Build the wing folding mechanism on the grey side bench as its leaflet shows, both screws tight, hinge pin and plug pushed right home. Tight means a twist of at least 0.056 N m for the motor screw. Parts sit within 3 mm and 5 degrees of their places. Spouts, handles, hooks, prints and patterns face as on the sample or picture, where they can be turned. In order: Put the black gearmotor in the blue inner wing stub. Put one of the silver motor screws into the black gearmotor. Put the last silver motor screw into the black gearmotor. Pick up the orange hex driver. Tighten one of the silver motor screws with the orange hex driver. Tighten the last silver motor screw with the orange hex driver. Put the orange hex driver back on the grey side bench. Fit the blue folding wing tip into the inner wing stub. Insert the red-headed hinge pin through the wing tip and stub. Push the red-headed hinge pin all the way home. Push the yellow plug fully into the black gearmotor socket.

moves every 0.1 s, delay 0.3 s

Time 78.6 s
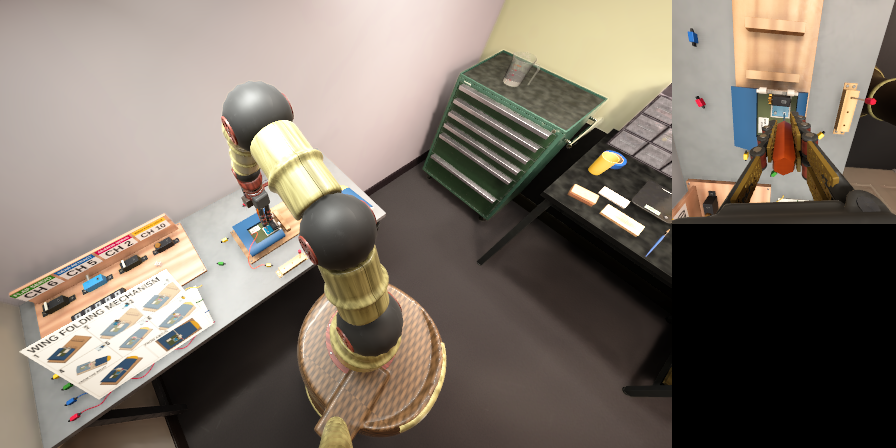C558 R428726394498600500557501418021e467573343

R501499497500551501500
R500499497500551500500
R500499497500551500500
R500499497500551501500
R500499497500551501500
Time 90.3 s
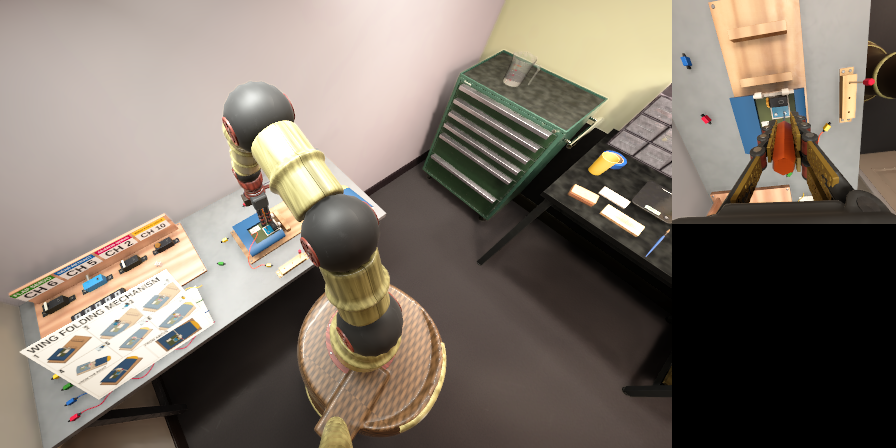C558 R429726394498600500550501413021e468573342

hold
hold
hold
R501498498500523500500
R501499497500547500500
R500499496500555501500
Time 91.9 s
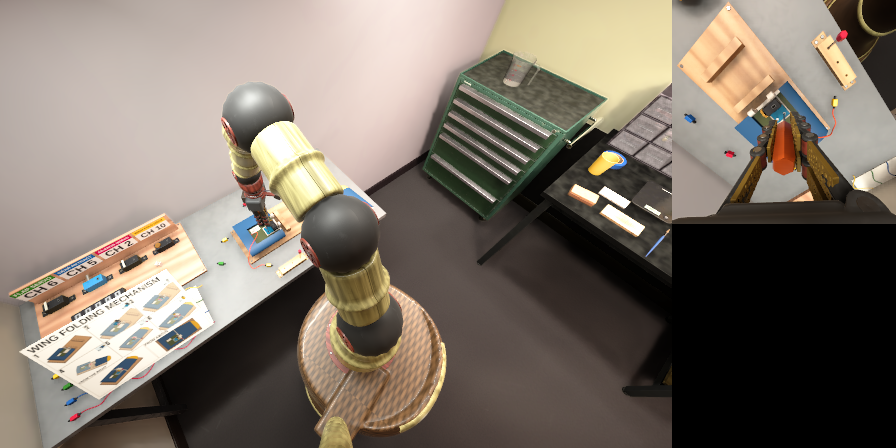C558 R429727393498600501495501400021e468573342

R501498499500512501500
R501498499501505500500
hold
hold
hold
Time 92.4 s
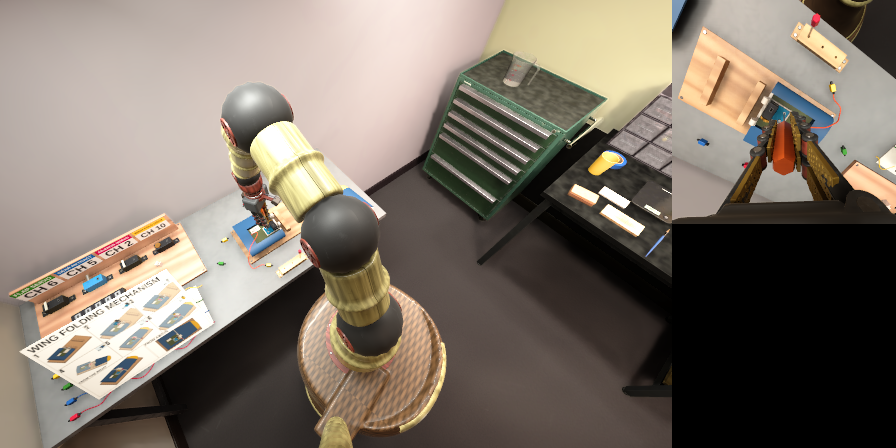C558 R429727393498600502470501404021e468573342

R501496499500499500500
R501494499500496500500
R501492499500493500500
R500490500501488500500
R499492502501471500500
R497495505500453499500
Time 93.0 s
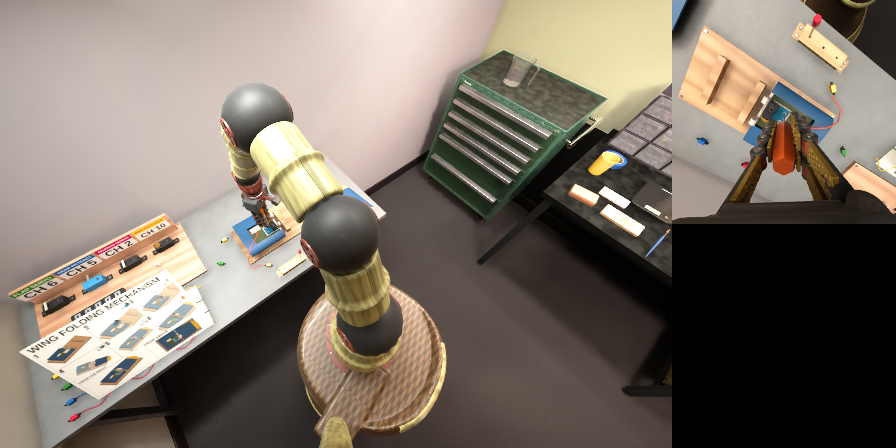C558 R429726392498600502475501403021e469572341

R495497508499445499500
R495499508499443500500
R495500507500443500500
R495499507501443500500
R496499504501443500500
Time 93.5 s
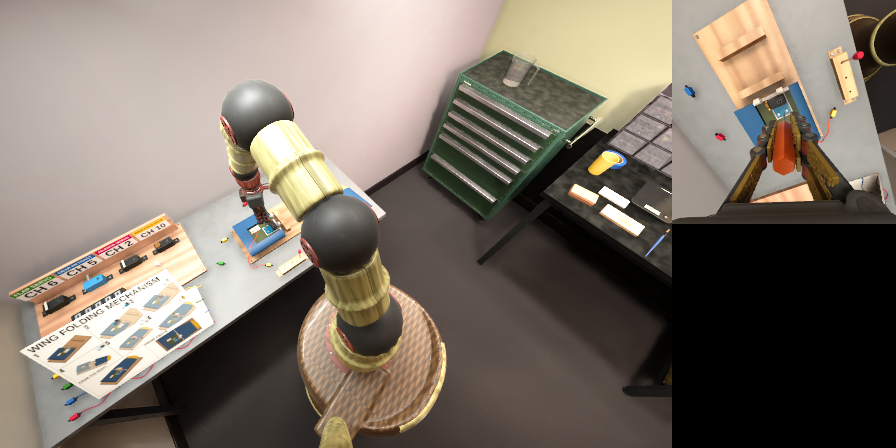C558 R427724396498600500546501411021e468573343

R496499502500444500500
R496499500500444500500
R497500499500447500500
R499499498500467500500
R501498498500488500500
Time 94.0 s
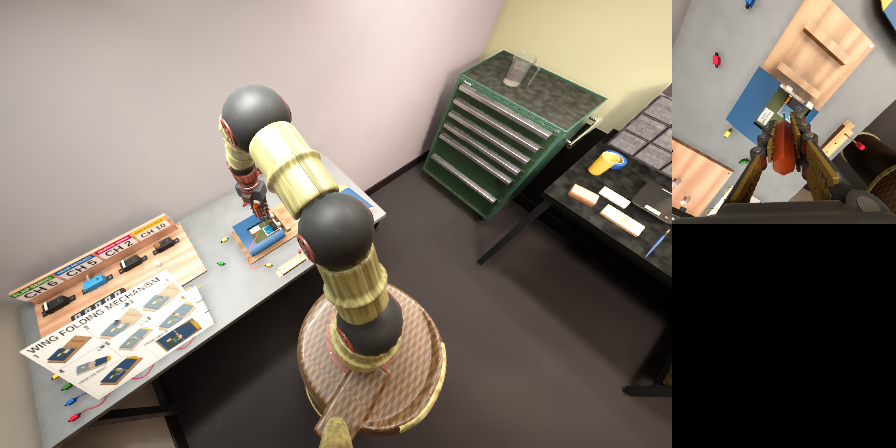C558 R424724399500600498600500499021e466576345

R501498498
hold
hold
hold
R501500499500505500500
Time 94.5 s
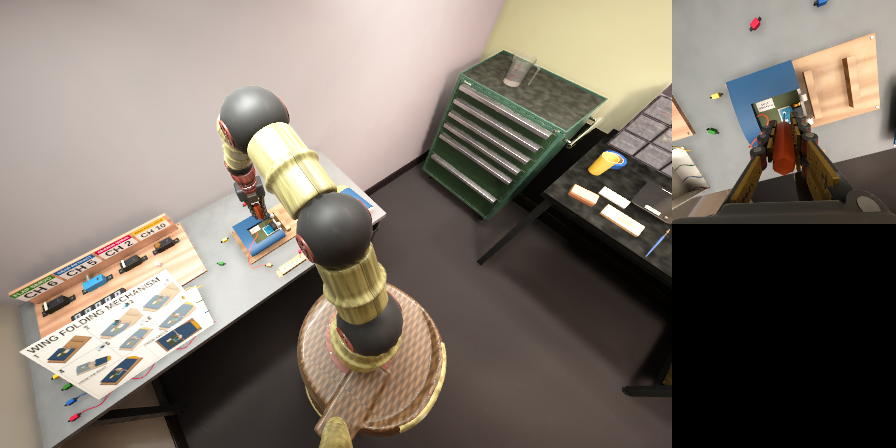C558 R424725399500600498592500539021e465576345

R501501500500510500500
R502501500500512500500
R502500499500516500500
R503500499500532500500
R503500498500547500500
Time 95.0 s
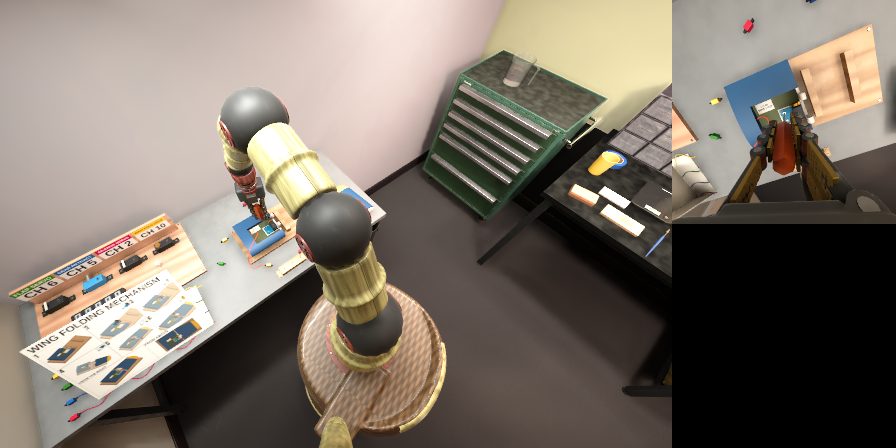C558 R424726399500600498596500527021e465577345

R503501498500554500500
R503500498500556500500
R502499497500556500500
R502499497500556500500
R501499497499556500500
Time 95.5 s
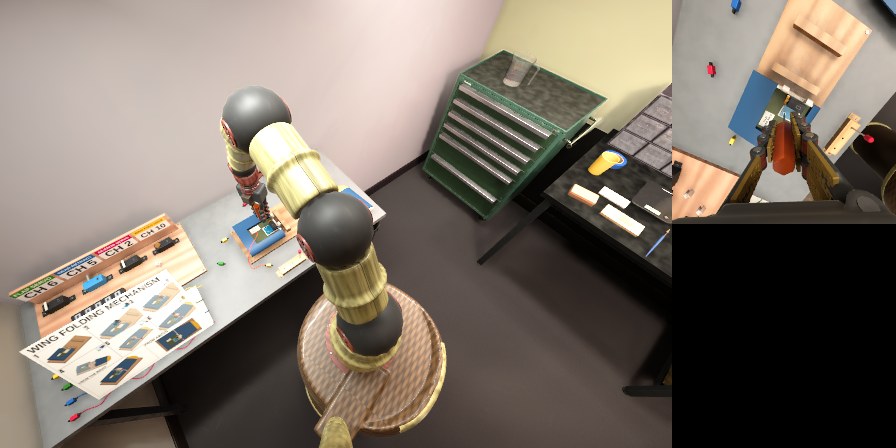C558 R425726399498600499584501446021e466576345

R501499497499556501500
R501499497500556501500
R500499497500556500500
R499499497500556500500
R499499497500556501500
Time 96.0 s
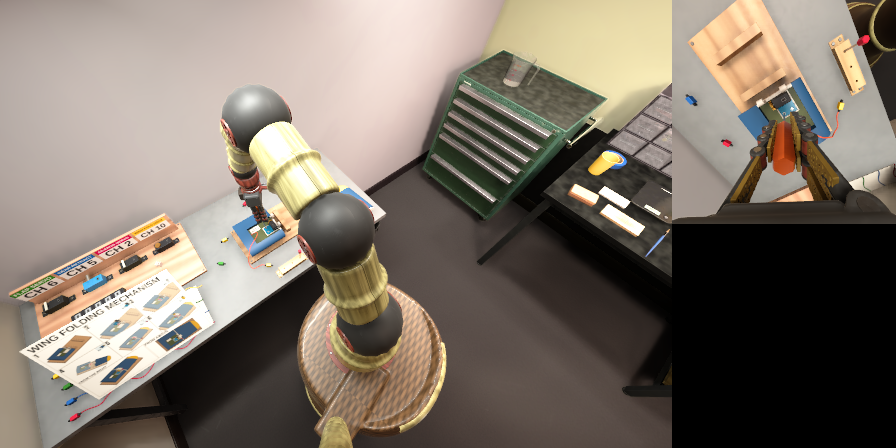C558 R425726398498600501494501400021e466575344

R499499497501556501500
R499499497501556501500
R498499498500556501500
R498499499500557501500
R498499500500556500500
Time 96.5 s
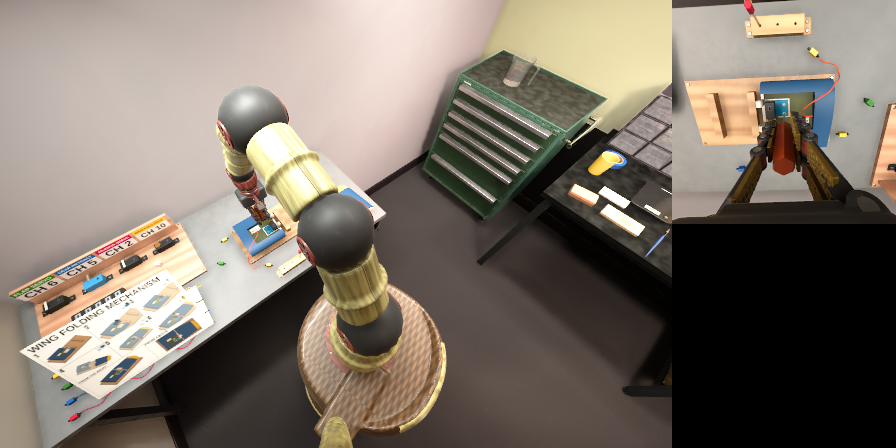C558 R425726396500600503410501457021e465575343

R498499500500556501500
R499499501501556501500
R499499501501556500500
R499499501501556500500
R500499501501556500500
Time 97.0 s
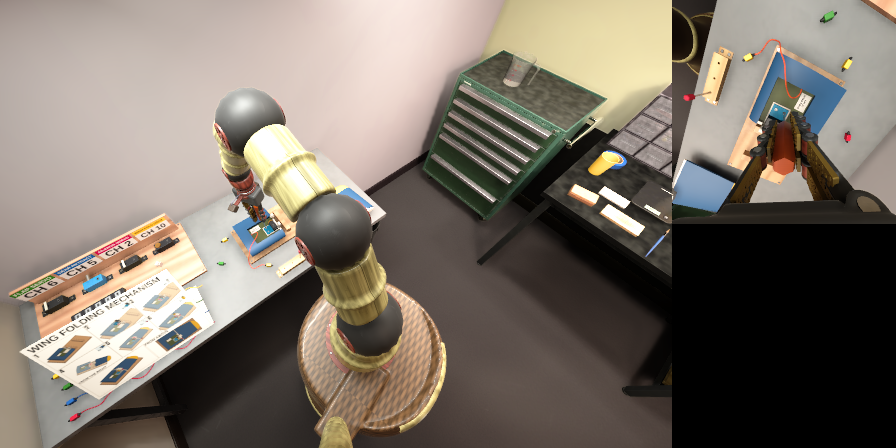C558 R423726396502600501419501558021e464576343

R501499502500556500500
R501499502500556500500
R502499501501556500500
R502499501501552499500
R501499500500532499500
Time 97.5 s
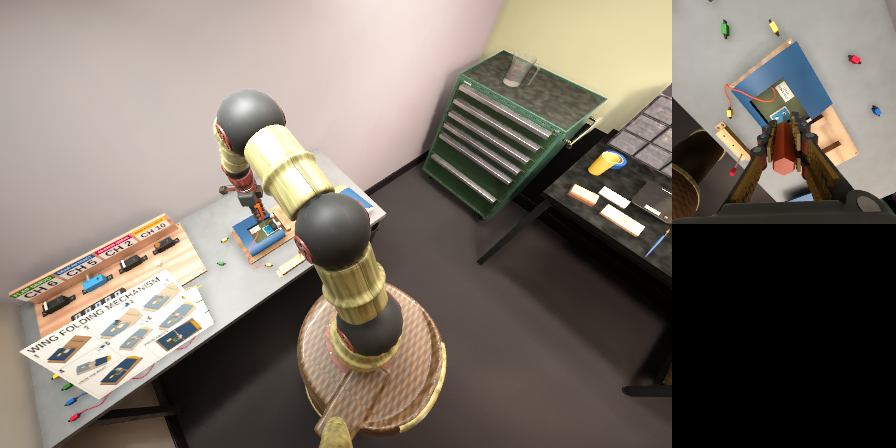C558 R423726398502600498511501599021e464577344

R501499499500511499500
R501499499500502500500
hold
hold
hold
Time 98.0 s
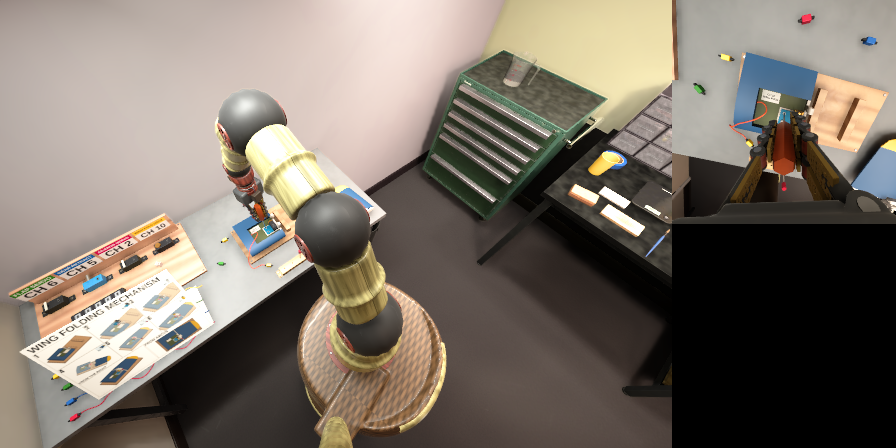C558 R423726398502600498558501581021e464577345

R501497498500497500500
R500495498500492500500
R500494498500484499500
R500495497500475500500
R500497497500461500500
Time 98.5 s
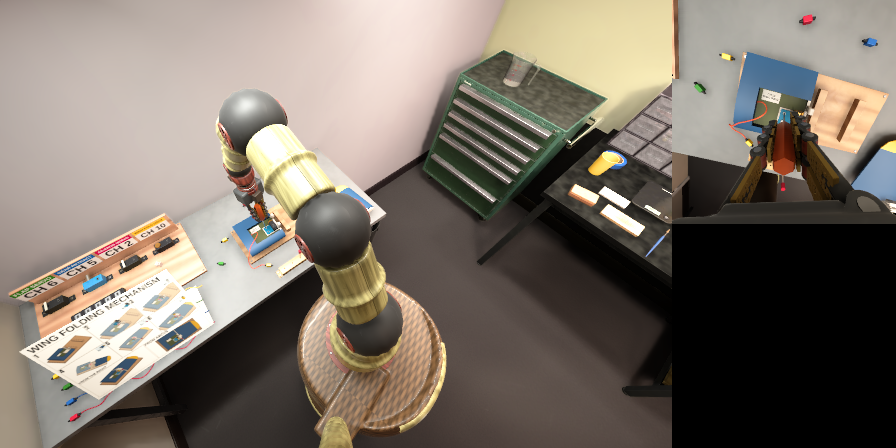C558 R423726398501600498553501585021e465577344

R500498497500449500500
R501499497500445500500
R502499496500444500500
R502498496500443500500
R502497497500443500500
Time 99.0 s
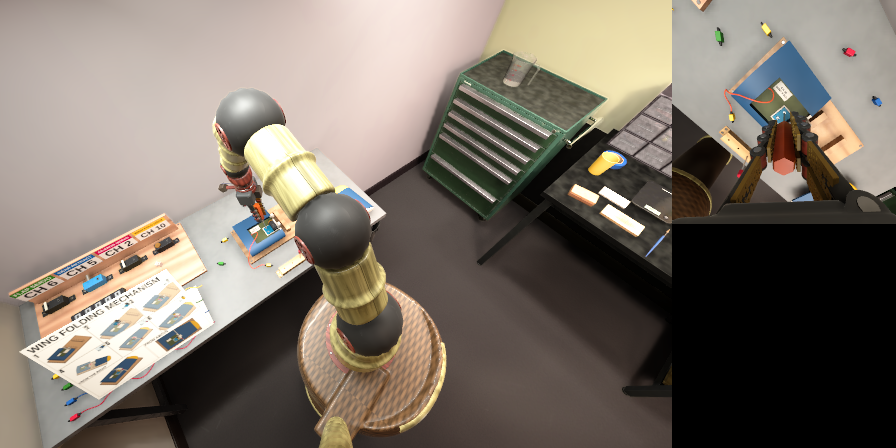C558 R423725397503600500479501598021e464576343

R502497498500443500500
R503498498500443500500
R504499498500444500500
R504499499500444500500
R503498500500443500500
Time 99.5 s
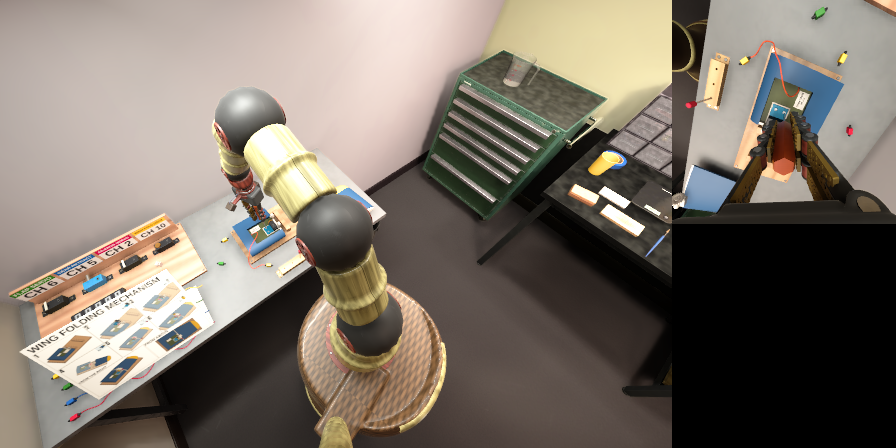C558 R424725396502600502404501527021e465574342

R503498500500443500500
R503498501500443500500
R503498501500443500500
R502498501500443500500
R502499501500443500500
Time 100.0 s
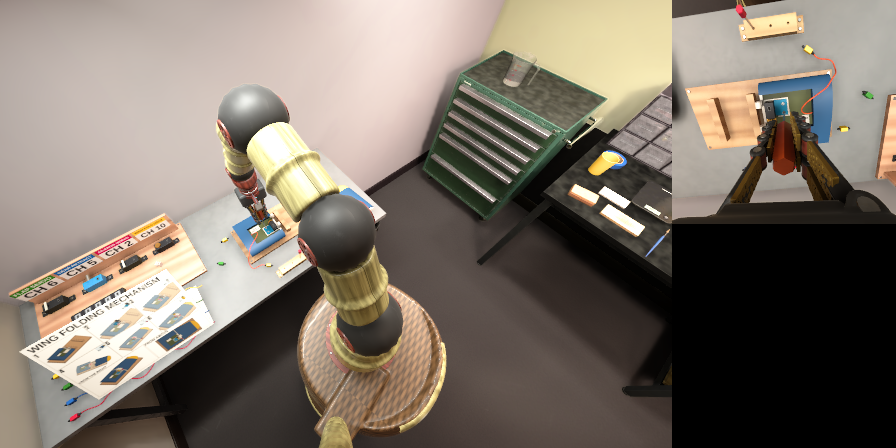C558 R425725397499600502430501428021e466574343

R501499502501443500500
R500498502501443500500
R499497501500443500500
R499498501500443500500
R499498502501443500500
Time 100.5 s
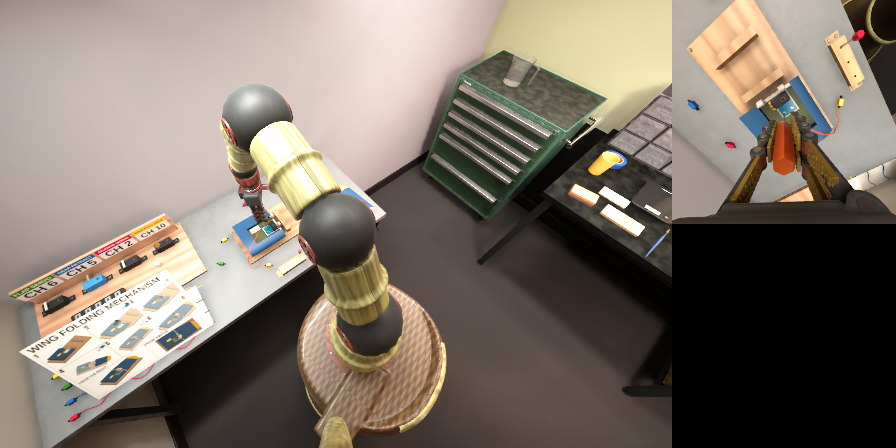C558 R426725398498600500530501405021e467575344

R499498501501443500500
R498498500500443500500
R498498499500448500500
R499499499500472500500
R500500498500498500500
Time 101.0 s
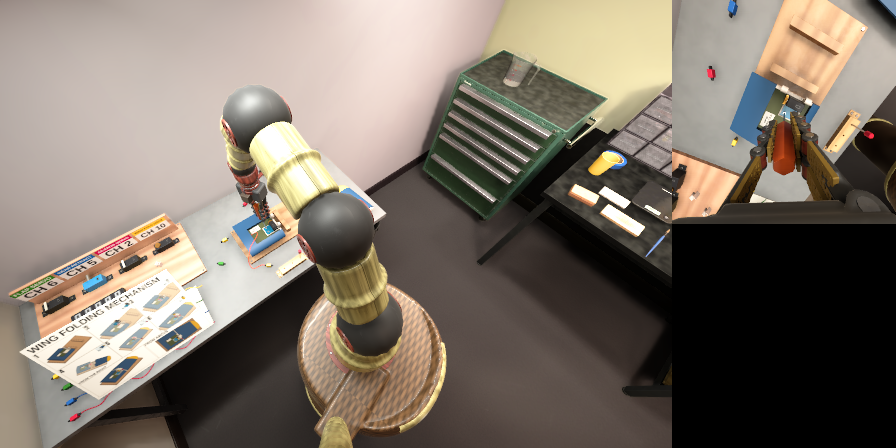C558 R425725399499600498598501482021e466576345

R501501498500510500500
R502501498500516500500
R503500498500531500500
R503499498500545500500
R503499498500551500500
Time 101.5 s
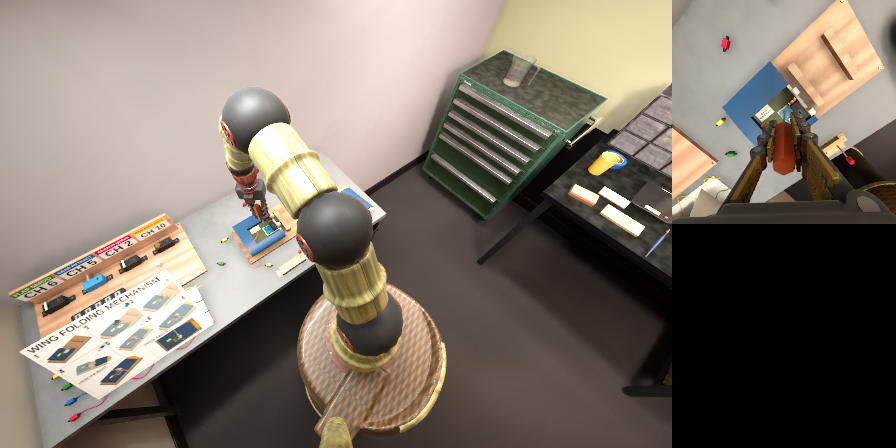C558 R424726399499600498600500493021e466577345

R502499498500553500500
R501499497500553500500
R501499497500553500500
R501499497500553500500
R501499497500553501500
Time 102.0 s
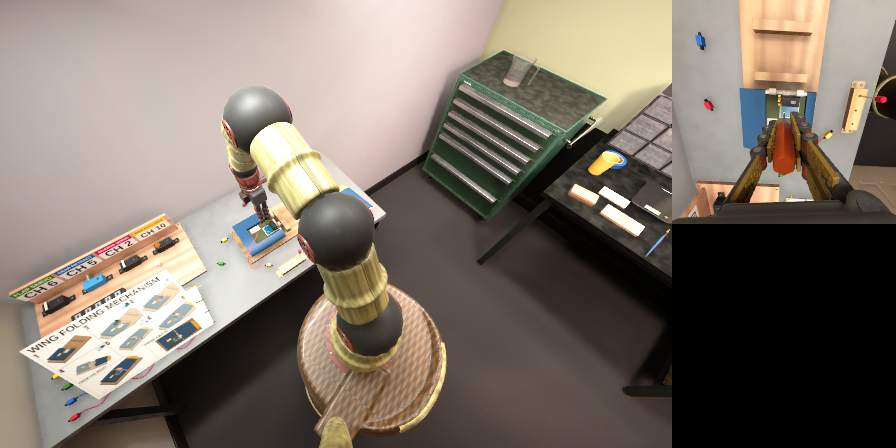C558 R425726398498600500553501415021e466576345

R501499497500553501500
R500499497500553500500
R500499497500553500500
R499499497500553500500
R499499497500554501500
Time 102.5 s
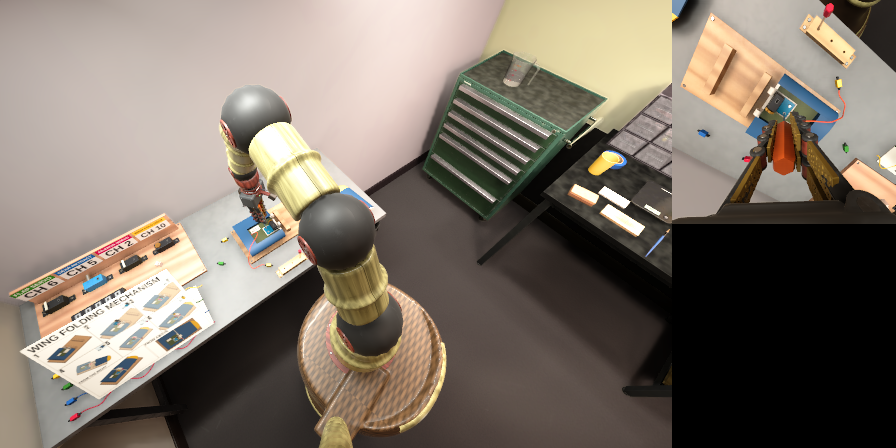C558 R425726397499600501457501410021e466575344

R499499498500554501500
R499499498500553500500
R498499499500553500500
R498499499501553500500
R498499500501553500500
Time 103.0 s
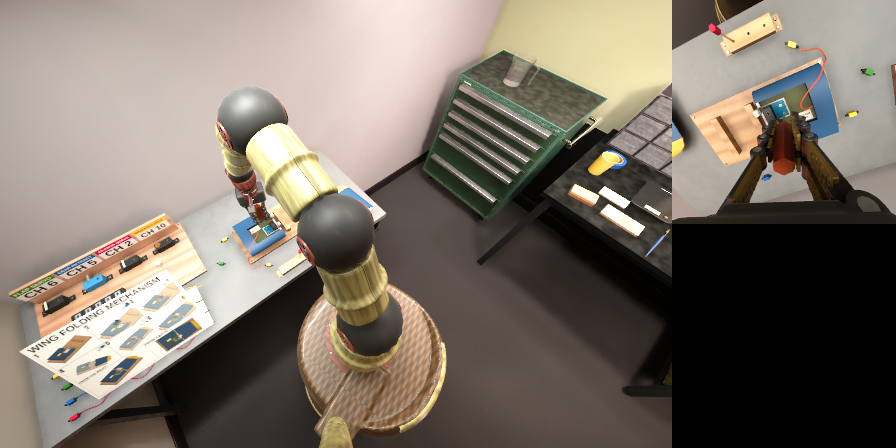C558 R424726396501600502401501489021e465575343

R499499501500553500500
R500499501500553501500
R500499501501553500500
R500499501501554500500
R500499501501554499500
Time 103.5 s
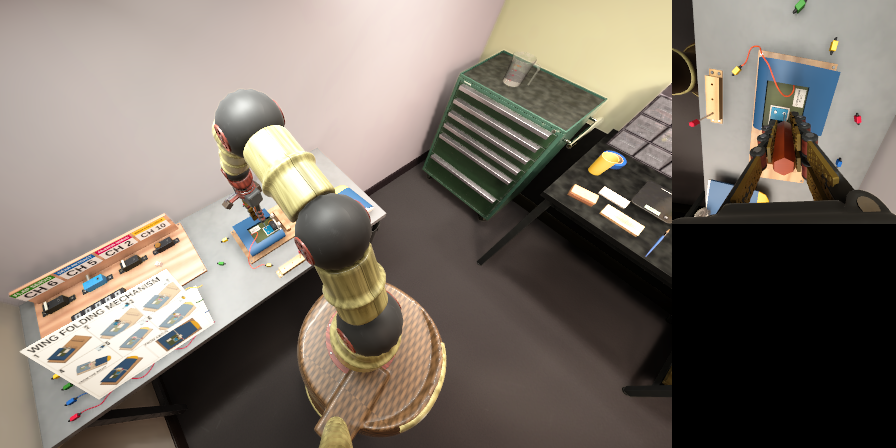C558 R423726397502600500438501578021e464576343

R501499501500553500500
R502499501500553500500
R502499501500549500500
R501499500500531499500
hold
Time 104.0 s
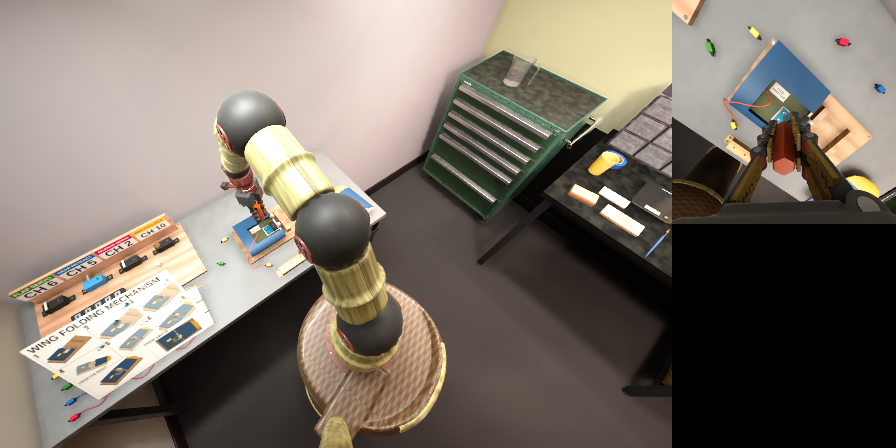C558 R423726398502600498534501594021e464577344

hold
hold
hold
R501497498500497500500
R501495498500493500500
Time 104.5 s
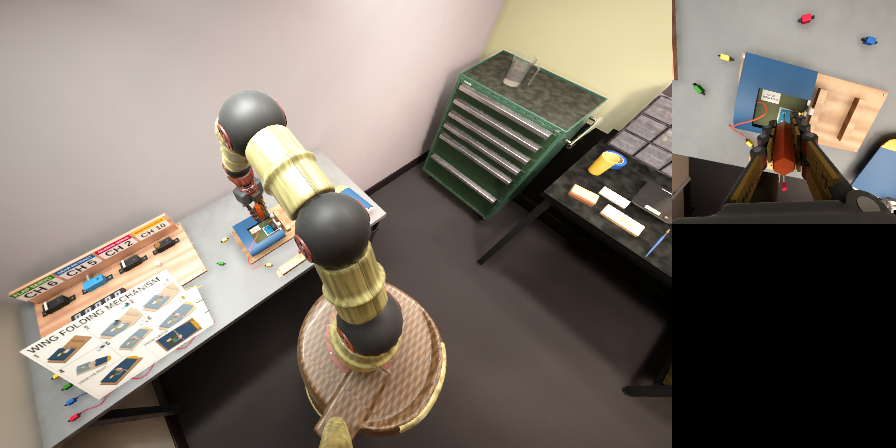C558 R423726398502600498558500582021e464578345

R501494498499484500500
R500495498499474500500
R500497498500461500500
R500498497501450500500
R500498496500445500500
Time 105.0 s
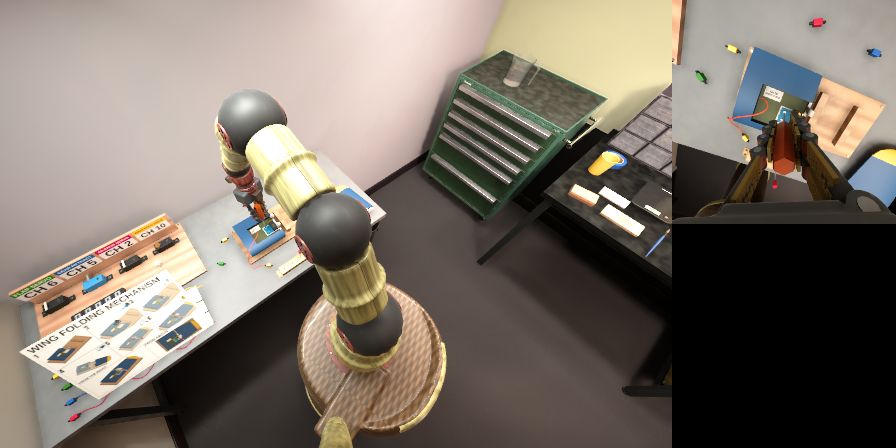C558 R423725398502600498537501593021e464577344

R501498496500444500500
R502498496500443500500
R503498497500443500500
R503498498500443500500
R503499498500443500500
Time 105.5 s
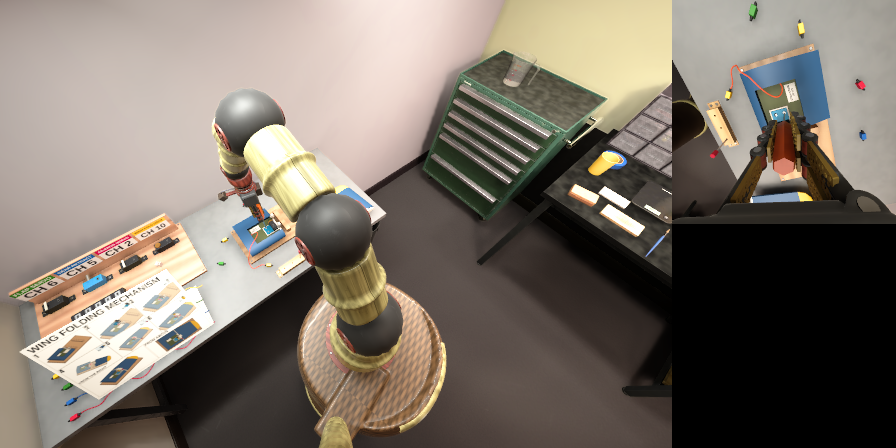C558 R423725396503600501440501580021e464576342

R503499498500443500500
R504498499500444500500
R504498500500444500500
R504498500500443500500
R503498501500443499500
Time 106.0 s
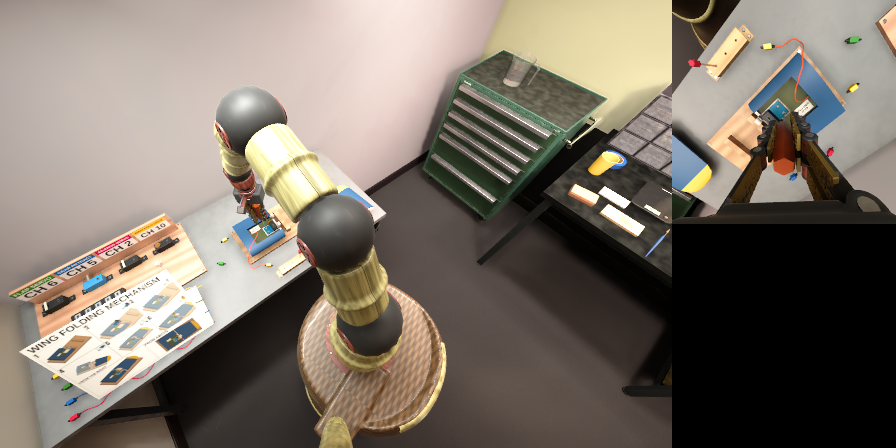C558 R424725396500600503401501485021e466574342

R502498501500443499500
R501498501500443500500
R501499501500443500500
R501498502500443500500
R501498502500443500500
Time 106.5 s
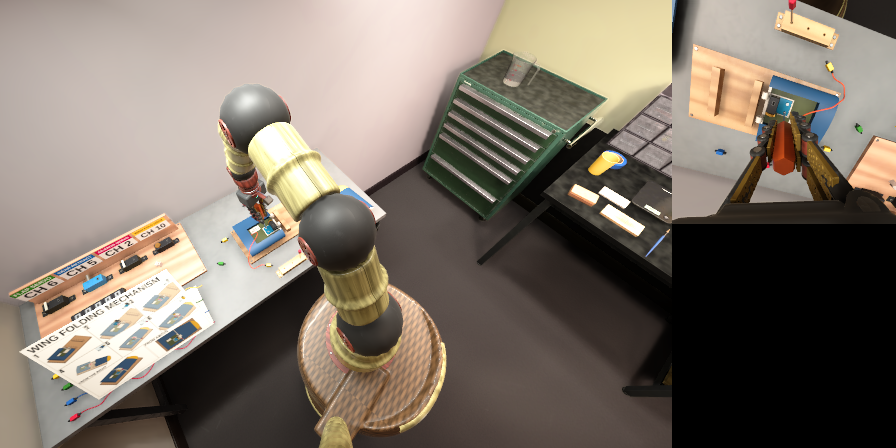C558 R425725397498600501467501406021e467574343

R500498502500443500500
R499498501500443500500
R498498501500443500500
R498498500500443500500
R498498500500443501500
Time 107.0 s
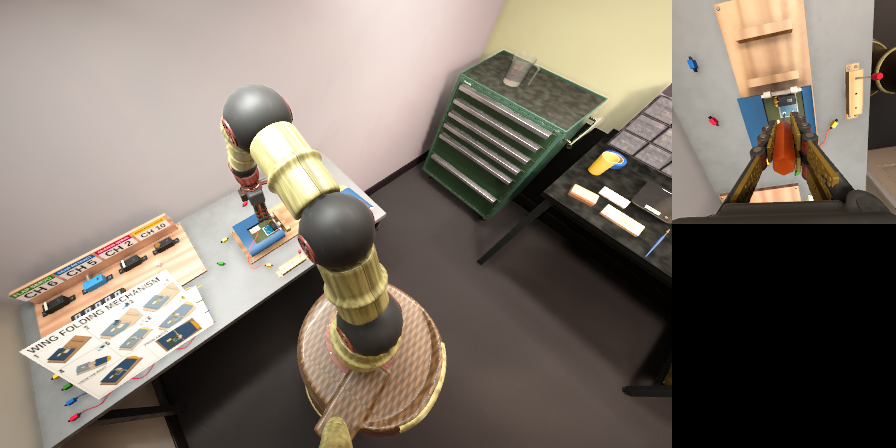C558 R425725398498600499568500426021e467575344

R498498499500448501500
R499499499
R501500499501498500500
R501501499501510500500
R501501498500516500500
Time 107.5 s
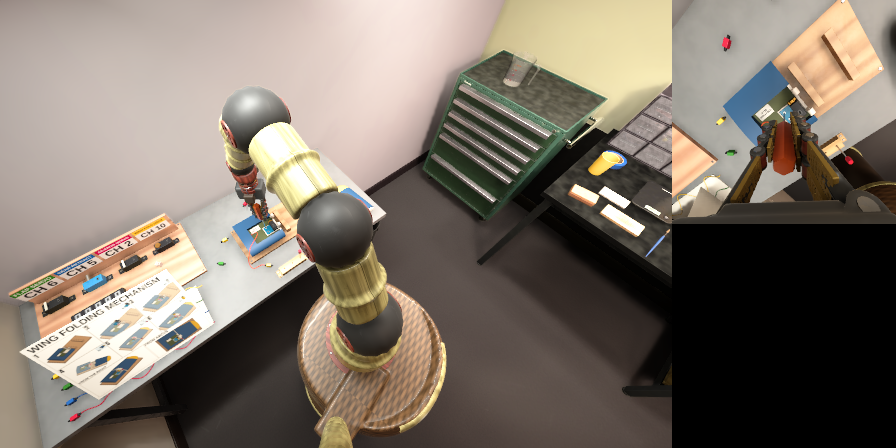C558 R424725399500600497600500506021e466577345

R502500498500530500500
R503500498500545500500
R503499498500552500500
R503499498500553500500
R502499497500553500500
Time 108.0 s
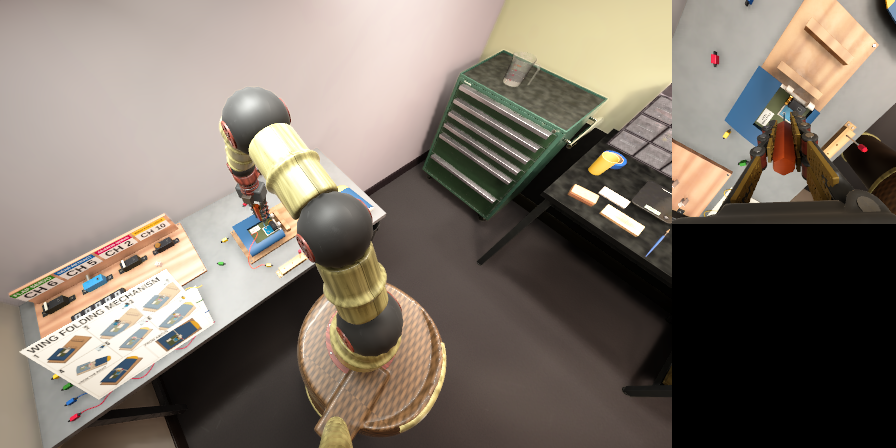C558 R425726399499600498592501460021e466577345

R501499497500553500500
R501499497500553500500
R501499497500553501500
R501499497500553501500
R500499497500553501500
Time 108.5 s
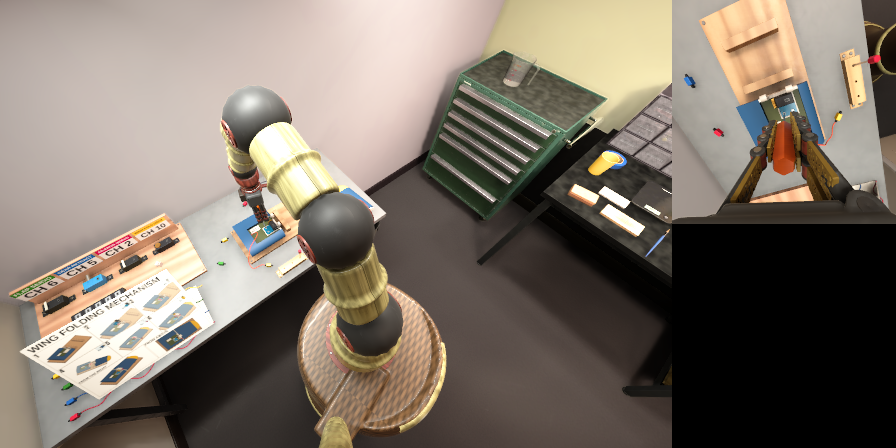C558 R425726398498600500515501401021e466576344

R500499497500553500500
R499499497500553500500
R499499497500553500500
R499499498500553500500
R499499498500554501500
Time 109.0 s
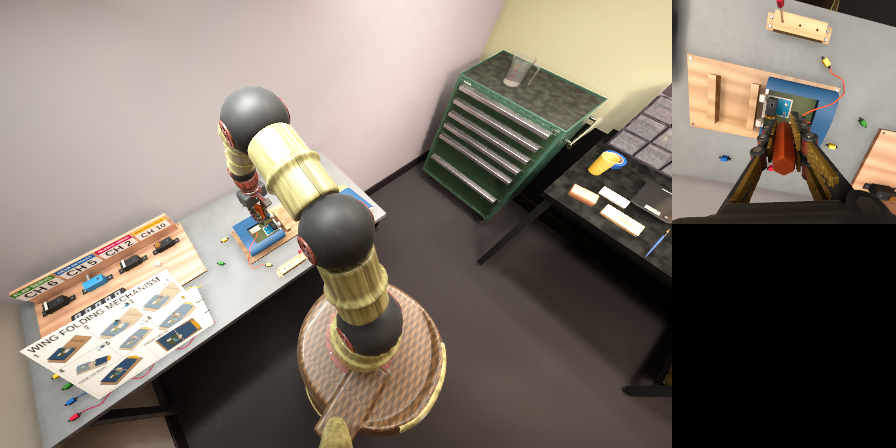C558 R425726397500600502425501434021e466575343

R498499498501554501500
R498499499500553500500
R498499500500553500500
R499499501500553501500
R499499501501553501500
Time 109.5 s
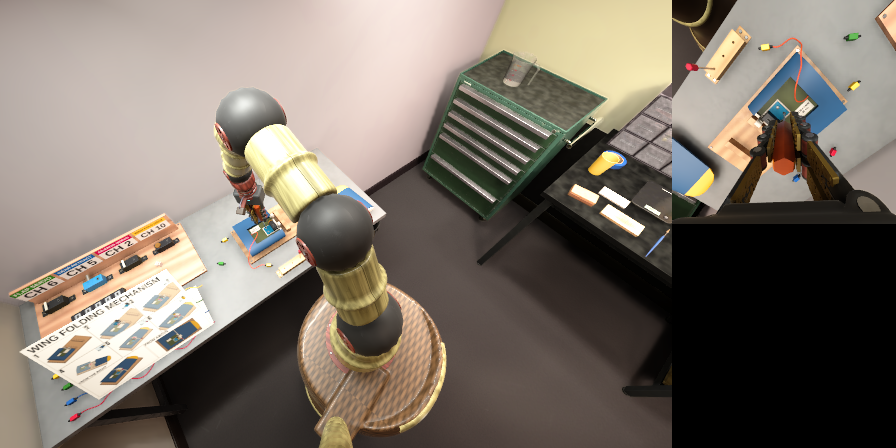C558 R424727396502600502404501529021e464576343

R500499501500553500500
R500499501500553500500
R500499501500553500500
R501499501501553500500
R501499501500553500500
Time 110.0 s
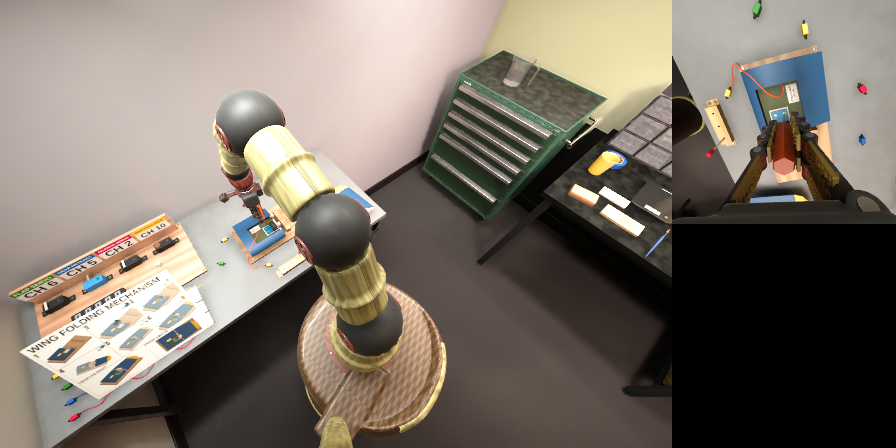C558 R423727397502600499474501596021e464577344

R502499501500550500500
R501499500500531499500
R501499499500511499500
hold
hold
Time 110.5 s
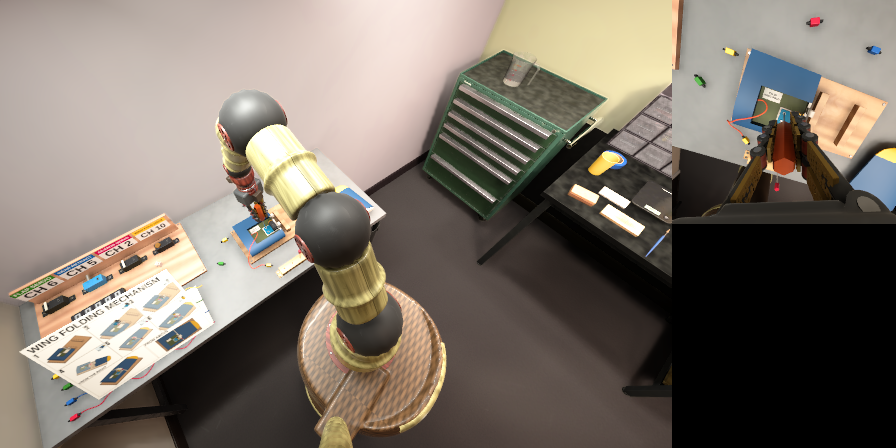C558 R423727398502600498557501582021e464578345

hold
R501497498500497500500
R501495498500492500500
R500494498500484500500
R500495498500475500500
R500497497500461500500
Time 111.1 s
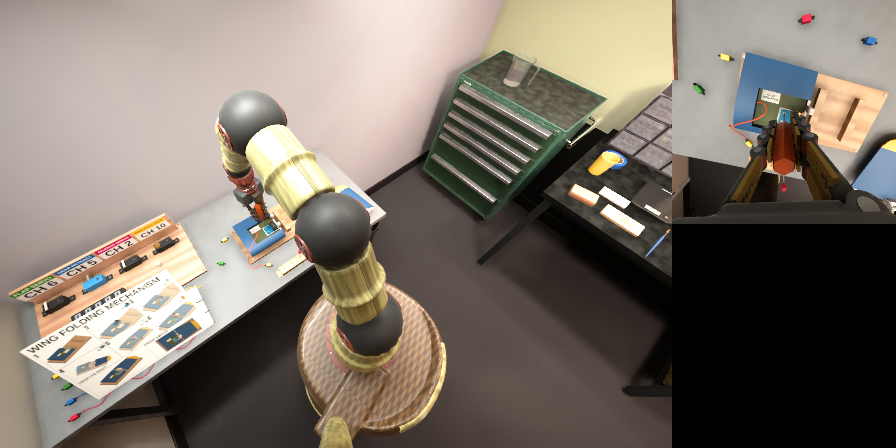C558 R423726398501600499555500583021e465577344

R500498497500449500500
R501498497500444500500
R501498496500444500500
R502499496500444500500
R502498497500443500500
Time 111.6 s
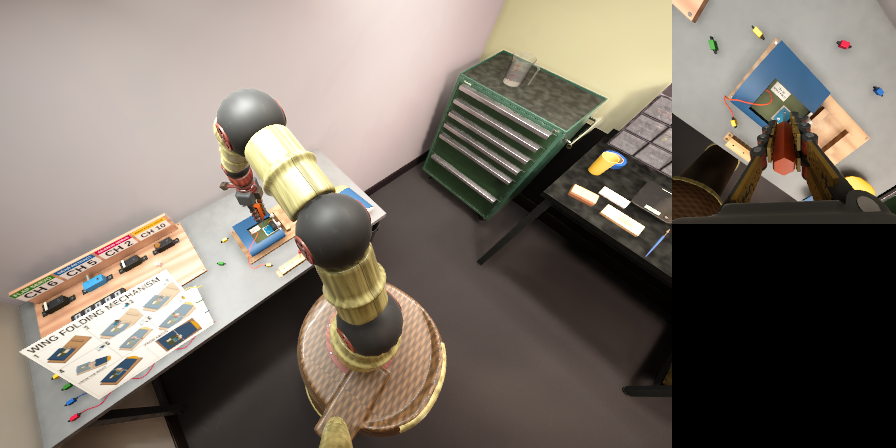C558 R423725397502600500489500599021e464576343

R503498498500443500500
R503498498500443500500
R504498498500443500500
R504498499500443500500
R503499500500444500500
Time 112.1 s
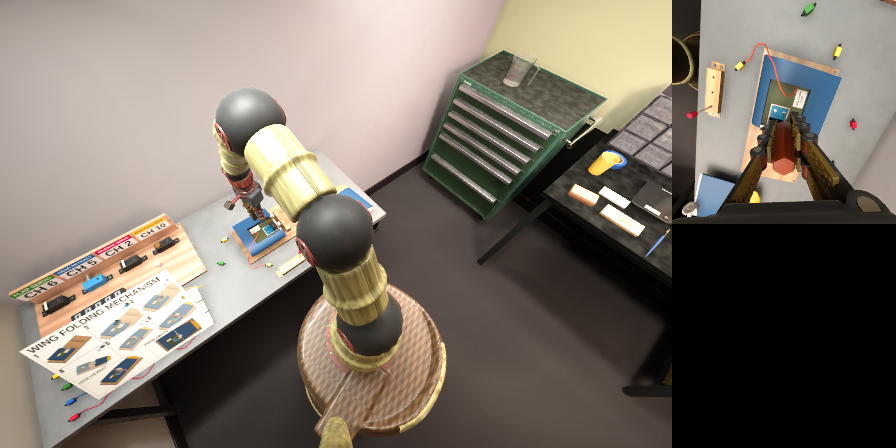C558 R424725396501600502407501538021e465575342

R503499500500444500500
R503498501500443500500
R503498501501443500500
R502498501501443500500
R501498501500443500500
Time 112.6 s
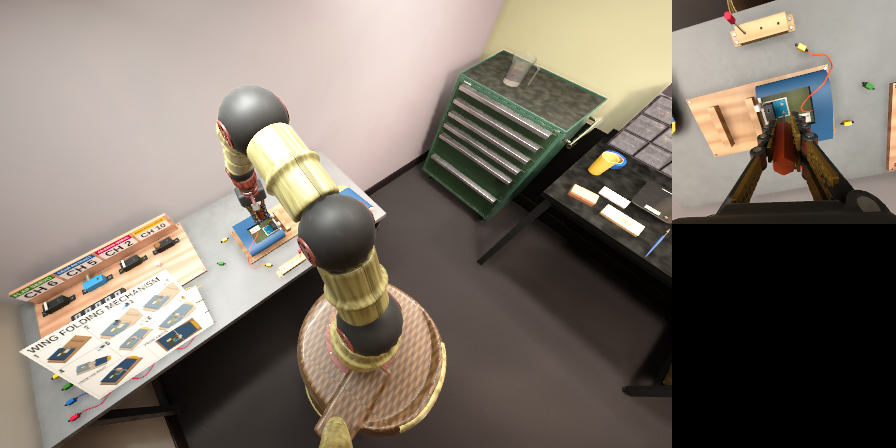C558 R425726396499600502423500436021e466574343

R500498502500443500500
R500498502500443500500
R500498502500443500500
R499498502501443500500
R499498501501443500500
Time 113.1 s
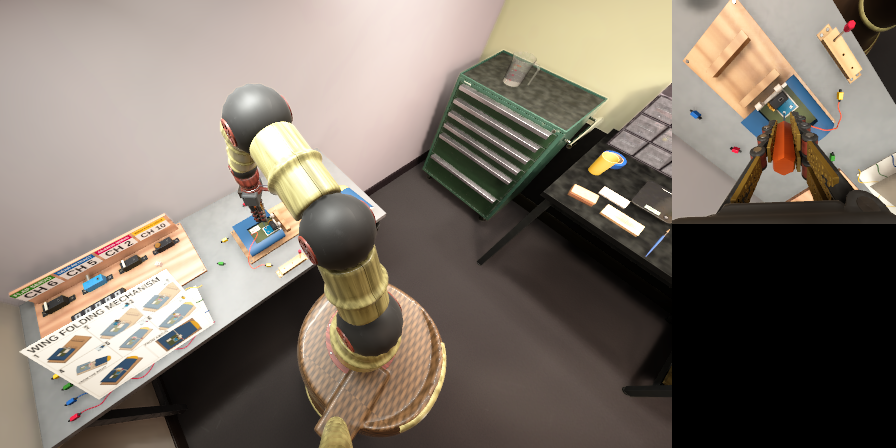C558 R425725398498600500520500402021e467575344

R498498500500443500500
R498498499500443500500
R498498499500448500500
R499499499500472500500
R500500499500498500500
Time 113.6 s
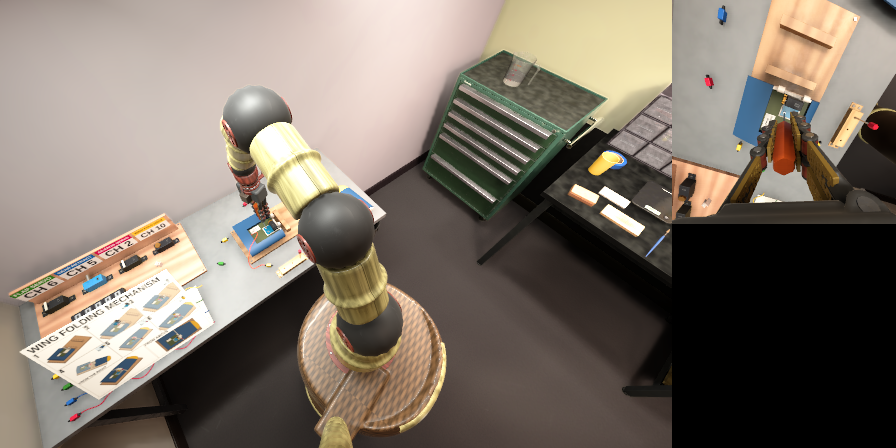C558 R424725399499600498596500471021e466576345

R501501499500510500500
R502501499500516500500
R502500498501529500500
R503499498501543500500
R503499498500549500500
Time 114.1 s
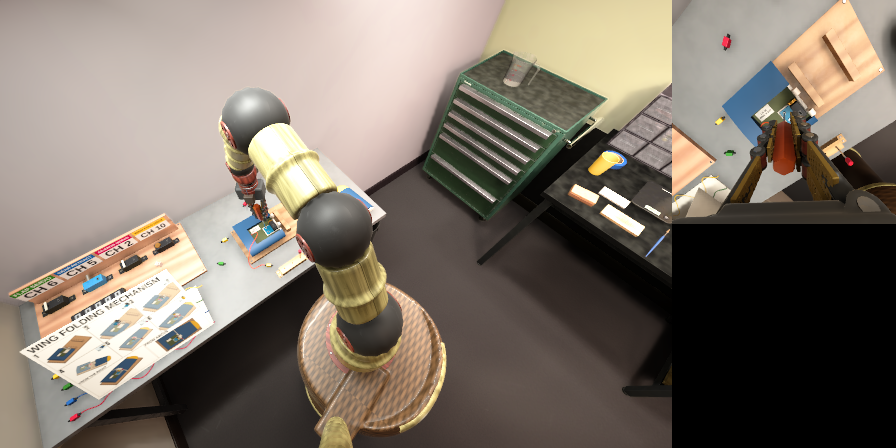C558 R424726399500600497600500496021e466577345

R503499498500551500500
R502499497500551500500
R501499497500551500500
R501499497500551500500
R501499497500550501500
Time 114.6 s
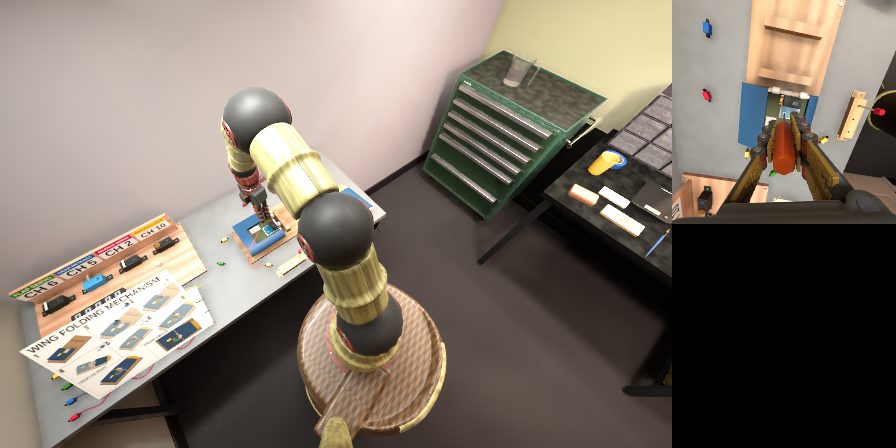C558 R425727398498600499564501423021e466576345

R501499497500550501500
R500499497500551501500
R500499497500551500500
R500499497500551500500
R499499497501551500500
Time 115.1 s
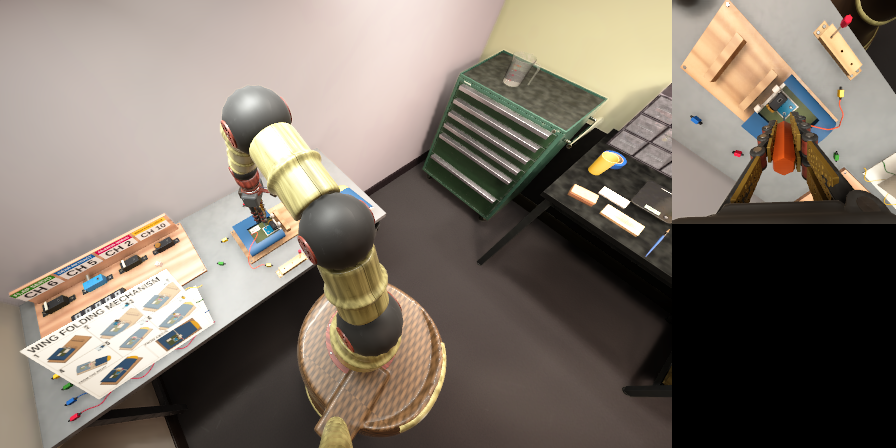C558 R425727397498600501474501404021e466575344

R499499497501551500500
R499499498500551501500
R499499499500547501500
R500499499500529501500
R500499499500510500500
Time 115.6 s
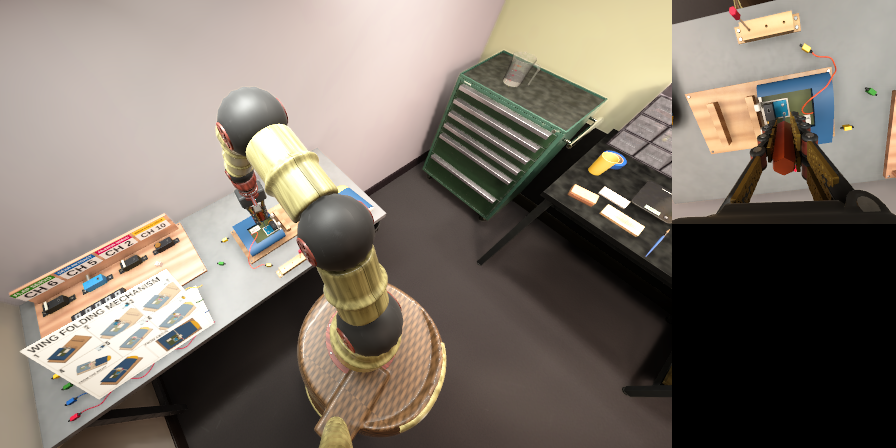C558 R425727396501600503406502467021e465575343

R501499499500502500500
hold
hold
R499499499500524500500
R498499500500548500500
